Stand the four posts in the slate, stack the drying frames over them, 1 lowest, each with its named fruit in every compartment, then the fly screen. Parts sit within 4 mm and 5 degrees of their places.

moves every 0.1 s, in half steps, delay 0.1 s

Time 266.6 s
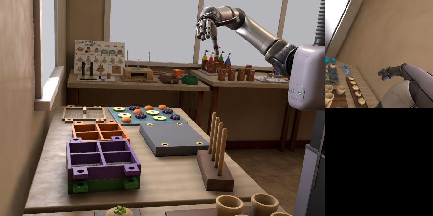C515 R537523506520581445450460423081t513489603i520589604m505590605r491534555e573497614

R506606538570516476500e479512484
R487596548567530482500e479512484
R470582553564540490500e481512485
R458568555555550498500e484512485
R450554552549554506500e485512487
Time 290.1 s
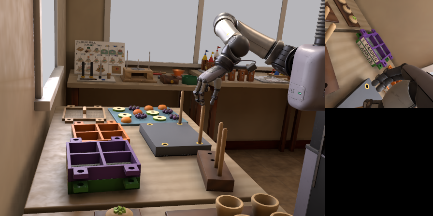C515 R537561504497600501411498455025t513520605i520558605m505558605r492534554e559502589

R517490365500472497500r500500501e487510392
R518492363500472497500e493514389
R520492368500472497500
R518494378499474499500
R514496403499478499500
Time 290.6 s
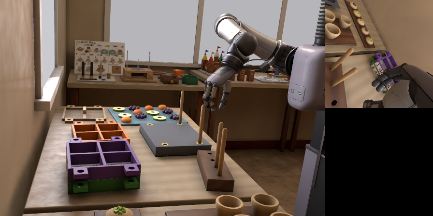C515 R541559477499600501421500438025t512520605i520558605m505558605r492534555e558504567

R510496431499484499500
R506498462
R504498483
hold
hold
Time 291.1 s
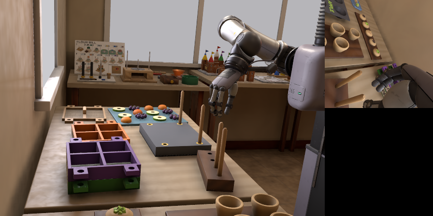C515 R542559468500600500426500433025t512520605i520558605m505558605r492534555e559506559

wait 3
R501498501
hold
hold
R503504500
R503512500
R503526500
R501538501e492522500
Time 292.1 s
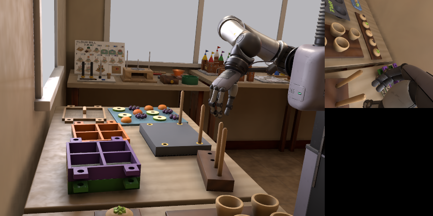C515 R542561468500600500426500433025t512520605i520558605m505558605r492534555e559506559

R500544500
R500544500t500506500i500495500m500496500
R500534500t500507500m500495500
R503522500i500494500m500495500
R503512500t500506500i500494500m500495500
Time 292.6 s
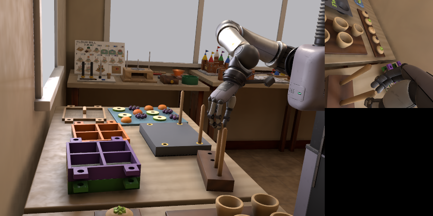C515 R542568468500600500426500433015t512526605i520553606m505554605r492534555e557510559

Rt500506500i500494500m500495500
Rt500506500i500494500m500495500
Rt500506500i500494500m500495500
Rt500504499i500498499m500499499
Rt501508497i499497498m500497498r500500499
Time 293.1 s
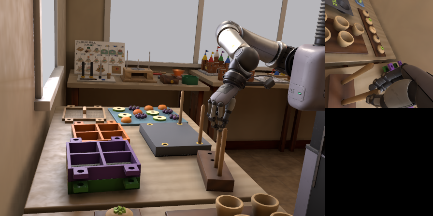C515 R542569468500600500426500433005t512530606i520547606m505549606r492534555e557510559

Rt502513495i499495497m500496497r500500497
Rm500495498
Rt501511496m500494497
Ri498494498r500500498
R501492499r500500498
R501482499
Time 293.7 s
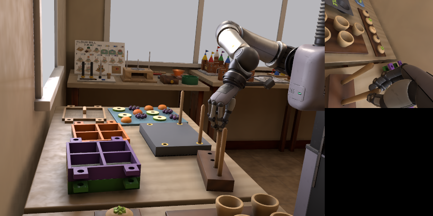C515 R542569468500600500426500433004t513532605i520547605m506549605r492534552e557510559

R501462501m499494498r500500498
R500436503
R492420515e505472523
R483416535r500501498
R468434562499500501500
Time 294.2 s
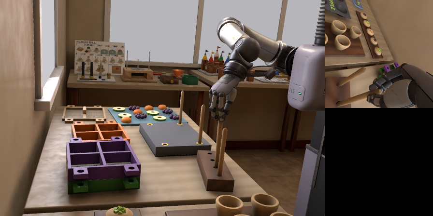C515 R541559469500600500426500433004t513532605i520547605m505549605r492534549e558506562

R451458591
R440482612e488502611
R434494623r500501499e491514620
R433500627500500500500e497522620
R431500629e504522616
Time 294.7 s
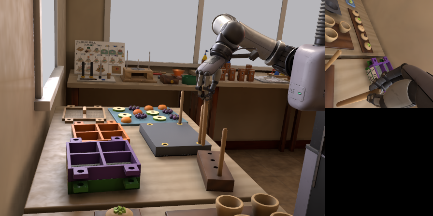C515 R530552489499600499426499433004t513532605i520547605m505549605r492535547e556505583

R431498629e512522611
R433498627e518524605
R433498627e523526599
R431500626499500501500e526528590
R431500626e528530583
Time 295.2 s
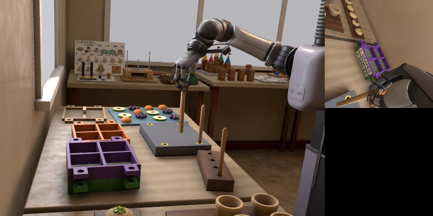C515 R516552516499600499426499433004t513532605i520547605m505549605r492536547e560511604

R431500626e530528573
R431498626501500501500e529528563
R431498626e526528555
R433500622
R439506614
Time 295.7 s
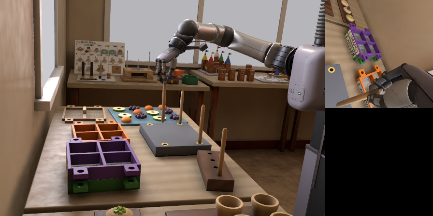C515 R501552542498600498426498433004t513532605i520547605m505549605r492536547e565516617

R451516591
R468528562500500503500
R482532536
R492530515
R498520504
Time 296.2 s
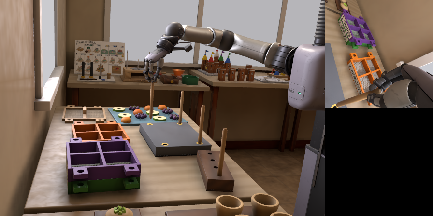C515 R492557557497600498426497433004t513532605i520547605m505549605r492536547e567520621

R501510499
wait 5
R503498497
hold
Rt500510496i499495498m500494497r500501500
R503498497
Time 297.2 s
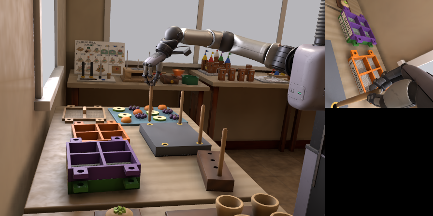C515 R492559558497600498426497433004t513532605i520547605m505549605r492536547e567520622

hold
hold
hold
R504502499
R507506499
R507510499
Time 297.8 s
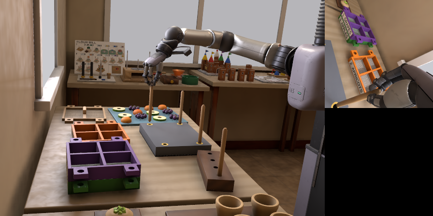C515 R493560558497600498426497433004t512531604i520546605m505548605r492536547e568520622

R507512499
R504514499
R503514497
R501514499
R501514499
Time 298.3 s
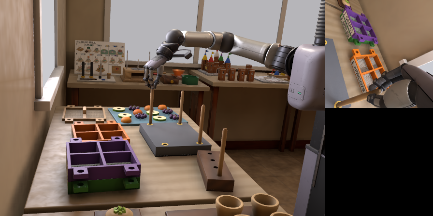C515 R493563558497600498426497433004t512531604i520546605m505548605r492536547e568521622

R501514499
R501514499
R503514497
R503514497
R503514497
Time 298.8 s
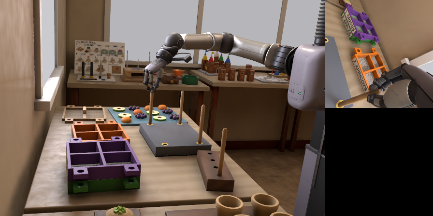C515 R493566558497600498426497433004t512531604i520546605m505548605r492536547e568522622

R501512499
R501512499
R501512499
R501514499
hold
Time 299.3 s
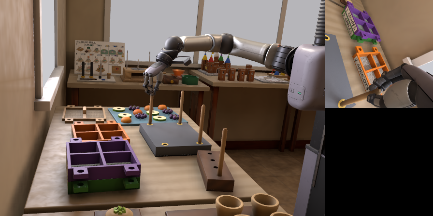C515 R493569558497600498426497433004t512531604i520546605m505548605r492536547e568523622

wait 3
Rt500505499i499498500m500497499
R501496499t500501500i500499500m500499500
Rt500499500i500501500m500502500
R501496499t500498500i500503500m500503500
R503490497t500497500i500504500m500504500
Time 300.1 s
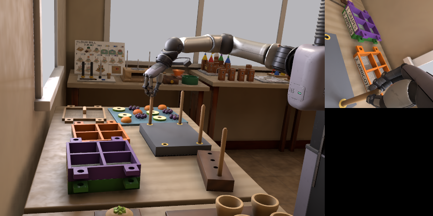C515 R493569558497600498426497433007t512530605i520547605m505550605r492536547e568523623

R503480497t500492500i501509500m500508500r500499502e501502501
R503462497t500492500i500509500r500499504
R501448499r500499504
R501442499r500499505
R501450499501500501500r500499504
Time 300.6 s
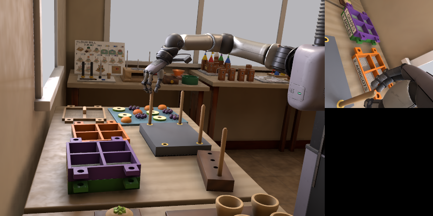C515 R493563558497600498426497433024t512521605i520558605m505558605r492535551e568521622

R501466499r500499504
hold
hold
hold
hold
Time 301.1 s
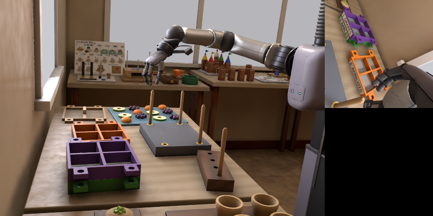C515 R493558558497600499426497433025t512521605i520558605m505558605r492534555e568520622

B503498503
B514494513
B529490527
B543486540
B552482549
B557481553
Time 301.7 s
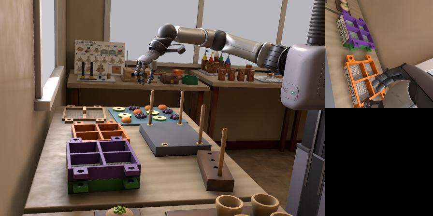C515 R476558543497600498433497426025t512521605i520558605m505558605r492534555e544520615

B556481553
B550484547
B539487538
B525491524
B510496511
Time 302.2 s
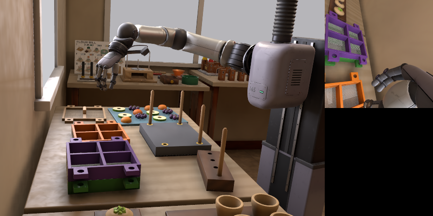C515 R453559518498600498445497416025t512521605i520558605m505559605r492534555e510520600

hold
hold
hold
hold
hold
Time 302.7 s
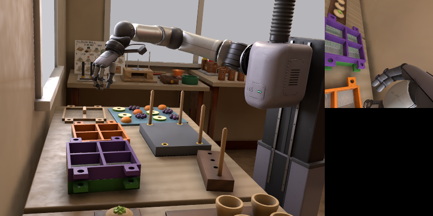C515 R454558518497600498446497416025t512521605i520558605m505559605r492534555e510520600

hold
hold
hold
hold
R503498497
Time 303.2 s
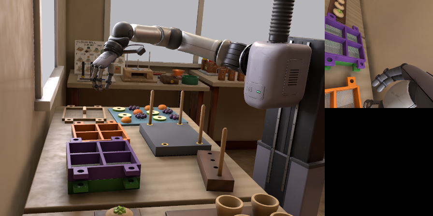C515 R454558518497600498446497416025t512521605i520558605m505559605r492534555e510520600

R513496491
R531492480
R557488461500498500500
R580482442
R599478430501496499500
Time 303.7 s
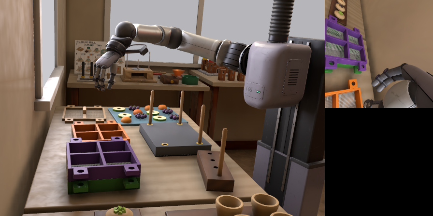C515 R460557514497600498446497416025t512521605i520558605m505559605r492534555e510518599

R611478422e495474474
R615480418501496499500e493474466
R617482417e490476457
R617486417501496499500
R617488417
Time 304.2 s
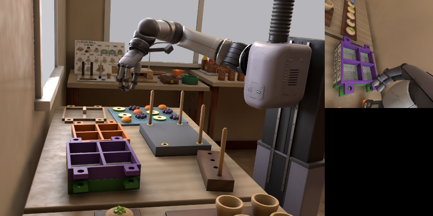C515 R483553497498600499448498415025t512521605i520558605m505559605r492534555e508513592

R618492418501496499500
R618496418e493470425
R618502418499496499500
R617506417500496497500
R617510417
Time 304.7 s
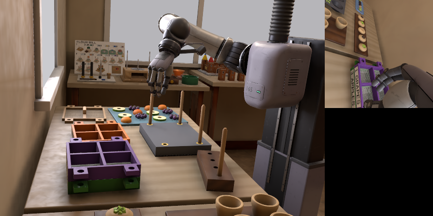C515 R504553483499600499450499414025t512521605i520558605m505559605r492534555e507506576

R617512417501496499500e511478394
R618516418500496500500e517484392
R616518420500496500500e523490389
R612520421500496500500e530490391
R603520426e534494395
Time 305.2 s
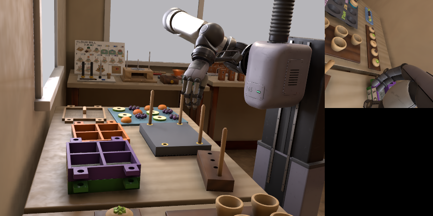C515 R528556466499600500452499412025t512521605i520558605m505559605r492534555e511502554

R584518441500498497500
R561512457499498499500
R535506476
hold
R506500497
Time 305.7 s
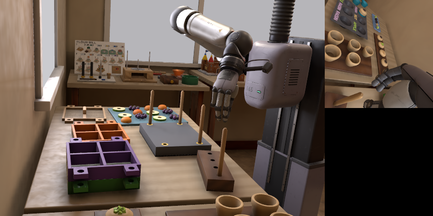C515 R542559456500600500453500412025t512521605i520558605m505559605r492534555e516502542

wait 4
R501500501
hold
hold
R500500500
hold
hold
R500506500
R501514501
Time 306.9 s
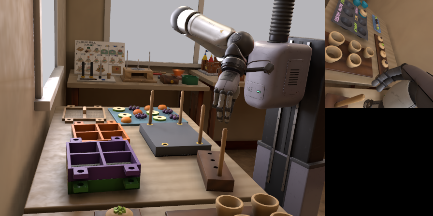C515 R542559456500600500453500412025t512521605i520558605m505559605r492534555e516502542

R503528500
R503538500
R501544499
R501542499t501505500i500495500m500496500
R501534499t501506500i500494500m500495500e496518493
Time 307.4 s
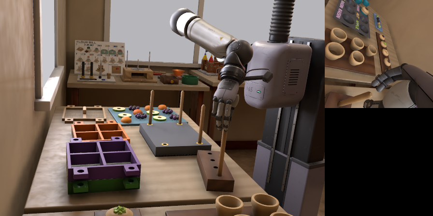C515 R542566456500600500453500412024t512521605i520557606m505558605r492534555e515504540

R503522500i500494500m500495500e497516494
R501512501t500505500i500494500m500495500
Rt500505500i500494500m500495500
Rt500505500i500494500m500495500
Rt500505500i500494500m500495500
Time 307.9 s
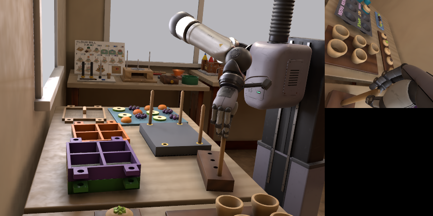C515 R542569456500600500453500412007t513529605i520548606m505550606r492534555e515506540

Rt500501500i499495500
Rt500505498i499497499m500498499
Rt501510496i498496497m500497497r500500498
Rt501513495m500496497
Rt501511496r500500497
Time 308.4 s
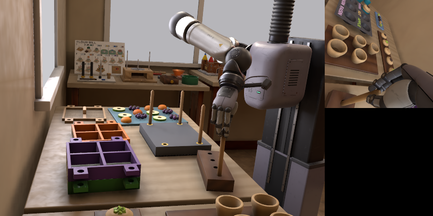C515 R542569456500600500453500412004t513531604i520546605m505549605r492534554e515506540

Ri499495498
R503494500t501509497r500500498
R503484500r500500498
R501464499
R500438500r500500498
R492422512e500470527
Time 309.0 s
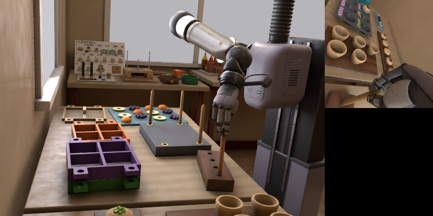C515 R542566456500600500453500412004t513531604i520546605m505549605r492534551e515504541

R482418530r500500498e494470546
R464436555e480480573
R444458581e471492598
R431480599r500501499e465504619
R423492612499500501500e469514635
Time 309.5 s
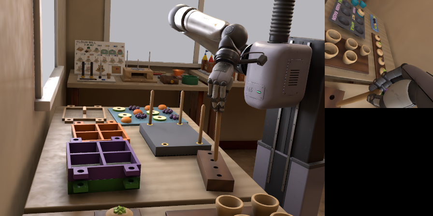C515 R535553465500600499453499412004t513532604i520546605m505549605r492534549e511500556

R422498616e476522642
R422498616499500501500e487530645
R422498616499500501500r500501499e498536646
R422500616e510542643
R425502610e519546635
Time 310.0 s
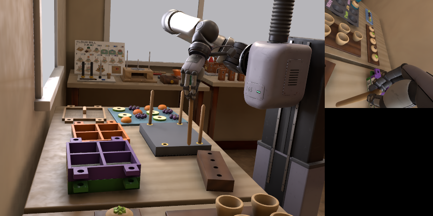C515 R517553491499600497453497412004t513532604i520546605m505549605r492536547e509506586

R431508602
R446518580
R464530555500500500500
R482534528
R491530511
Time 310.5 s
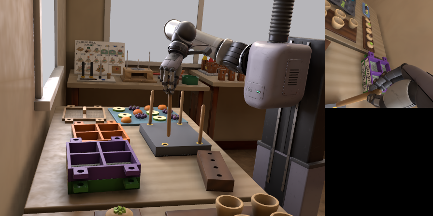C515 R507556506499600497454497411004t513532604i520546605m505549605r492536547e513514604

R499520501501500501500
hold
R501504499
hold
R501500499
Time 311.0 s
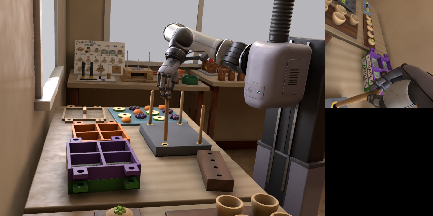C515 R506559507499600497454497411004t513532604i520546605m505549605r492536547e513515604

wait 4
R503498497
hold
hold
hold
R503500497
R504504499500500503500
R507508499500500506500
R508510500501500507500
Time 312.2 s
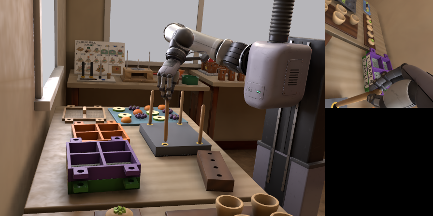C515 R506560507497600497454496411004t513532604i520546605m505549605r492536547e513515604

R508512500
R506512500
R504514499t502509497m499494497
R501514499
R501514499
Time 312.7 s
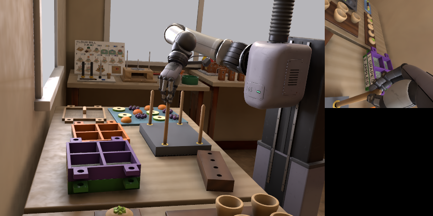C515 R507563507495600498454496411003t513532604i520546605m504549605r492536547e512516604

R501514499
R501514499
R501516499
R501514499
R501514499
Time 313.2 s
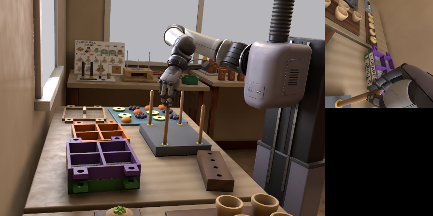C515 R507566507495600498454496412003t513532604i520545605m504549605r492536547e512517604

R501514499
R501514499t500508497i499497499
R501514499
R503514497
R503512497
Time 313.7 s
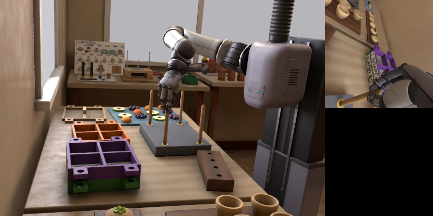C515 R507569507495600498454496412003t513532604i520546605m504549605r492536547e512518603

hold
R501502499
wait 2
Rt500505499i500498499m500497499
R501498499t500501500i500499500m500499500
Rt500499500i500501500m500501500
